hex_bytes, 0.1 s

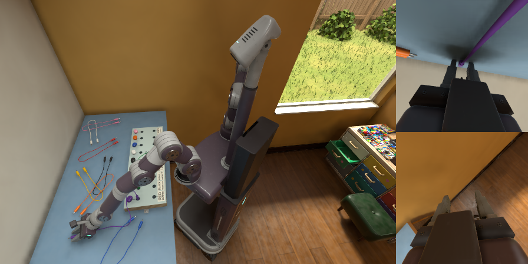R 317 783 1180, 12 84 54, 90 13 -41, 60. L -530 1024 304, -73 64 -26, 33 0 -94, 28. Base. Camera 1043, 3 70 71, 100 -5 0

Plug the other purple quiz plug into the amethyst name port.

8008008008008008005BC800800800800800800B4F800800800
